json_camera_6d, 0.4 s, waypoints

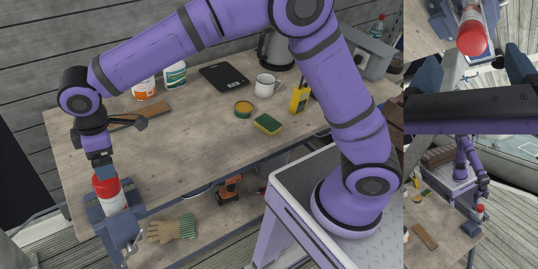R -227 52 700, 0 71 71, 33 67 -67, 94. Camera 1737, 0 -71 -70
{"arm": {"position": [-0.227, 0.052, 0.700], "rotation": [0.943, -0.236, 0.237, 0.334, 0.666, -0.667], "gripper": 0.094}}

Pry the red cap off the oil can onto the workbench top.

{"arm": {"position": [-0.231, 0.058, 0.701], "rotation": [0.943, -0.231, 0.238, 0.332, 0.667, -0.667], "gripper": 0.094}}
